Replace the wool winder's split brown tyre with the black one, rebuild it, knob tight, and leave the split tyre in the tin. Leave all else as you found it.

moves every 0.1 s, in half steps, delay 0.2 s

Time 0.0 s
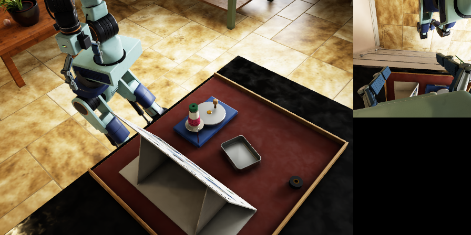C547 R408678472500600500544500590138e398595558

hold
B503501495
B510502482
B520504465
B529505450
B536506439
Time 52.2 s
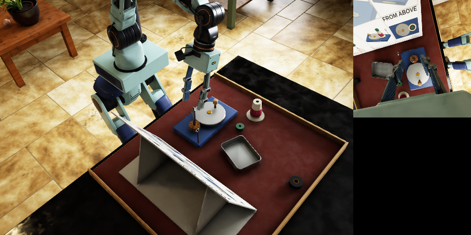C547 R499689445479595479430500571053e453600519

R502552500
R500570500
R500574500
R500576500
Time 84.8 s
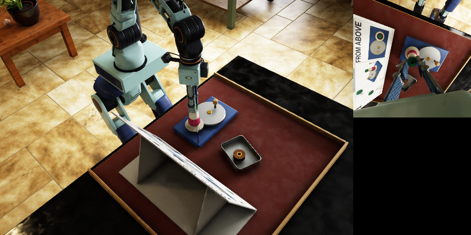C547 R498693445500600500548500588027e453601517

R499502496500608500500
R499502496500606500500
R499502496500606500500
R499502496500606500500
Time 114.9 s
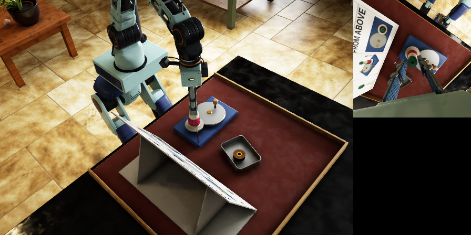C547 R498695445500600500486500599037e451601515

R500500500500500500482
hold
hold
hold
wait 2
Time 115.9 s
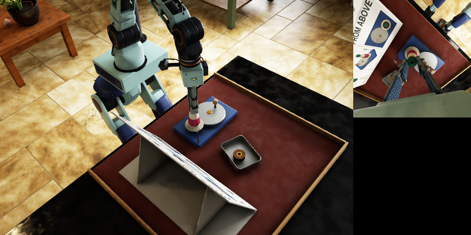C547 R498695445500600500486500599027e451601515

R500500498500568500500
R500500498500594500500
R500500498500604502500
R500500498500604500500
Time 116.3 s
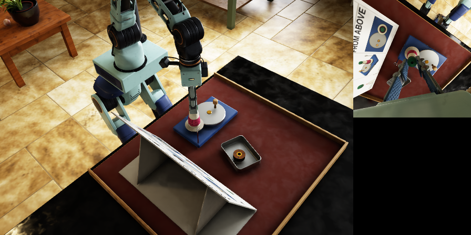C547 R498695445500600500518500598027e452600516

R500500498500604500500
R500500498500606500500
R500500498500604500500
R499500496500604500500
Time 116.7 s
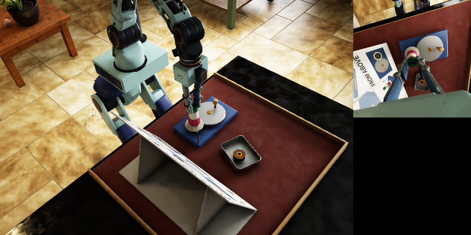C547 R498695445500600500582500557027e454601517

R499500496500604500500
R499500496500604500500
R497500496500604500500
R497500496500604500500
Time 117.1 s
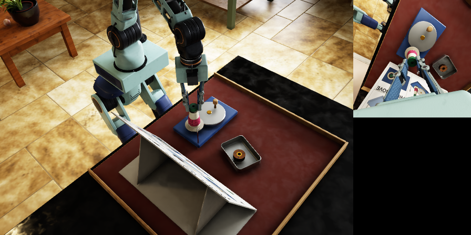C547 R498695445499600500597501474027e456601518

R497500496500606500500
R497500496500604498500
R497500496500604498500
R497500496500588500500
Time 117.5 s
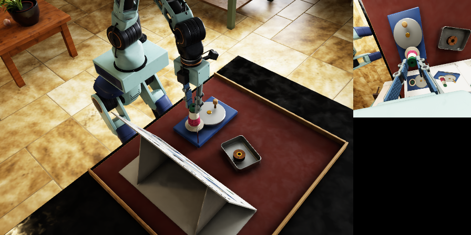C547 R499695445500600500551500414027e458601519

R498500498500560500500
R498500498500542500500
R498500498500536500500
R498500498500528500500
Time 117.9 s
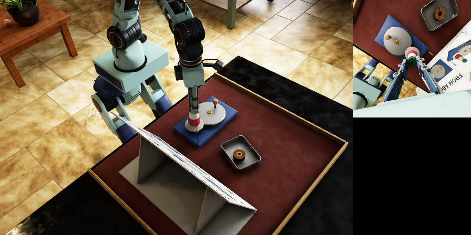C547 R499695445500600500505500400027e459601520

hold
hold
R498500498500506500519
hold
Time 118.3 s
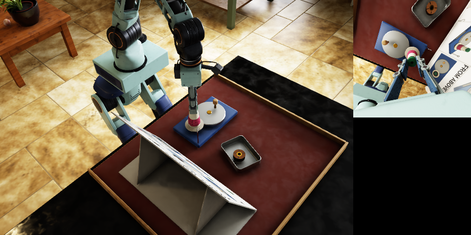C547 R498695445500600500494500400027e460601520

hold
hold
hold
R500488500
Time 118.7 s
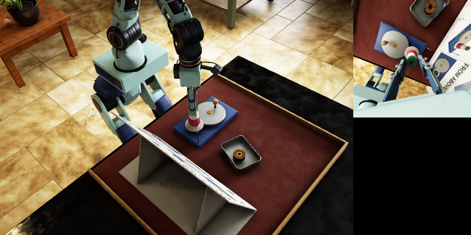C547 R498695444500600500492500400046e460601520

R500470500500500500503
R499448504
R497432507500500500512
R490424516
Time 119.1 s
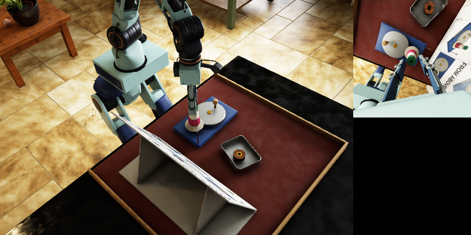C547 R498690445500600500492500400049e458601521

R480428530500498500521
R472440541
R469454546
R479474534
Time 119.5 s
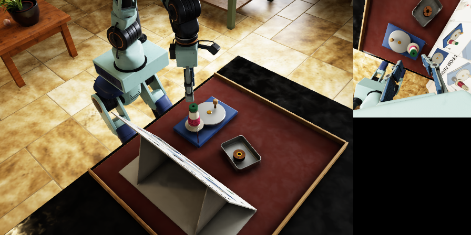C547 R494673451500600499493500400076e450597527

R490490514
hold
hold
hold
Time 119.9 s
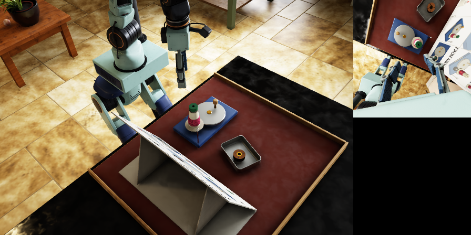C547 R491670455500600500493500400076e446596530

hold
hold
hold
hold
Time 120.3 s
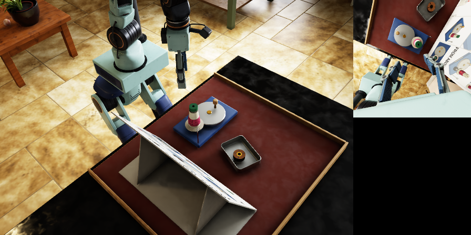C547 R491670455500600500493500400076e446596530

hold
hold
hold
hold
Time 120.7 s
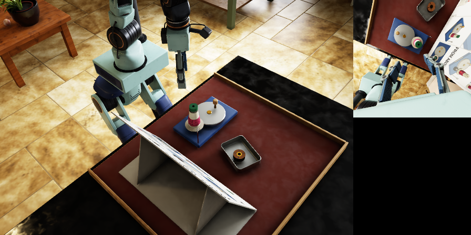C547 R491670455500600500493500400076e446596530

hold
hold
hold
hold
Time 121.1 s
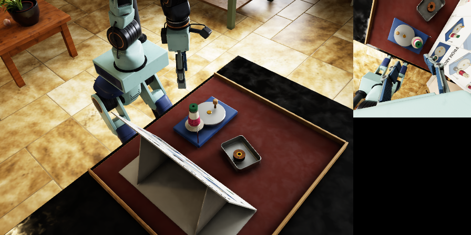C547 R491670455500600500493500400076e446596530

done
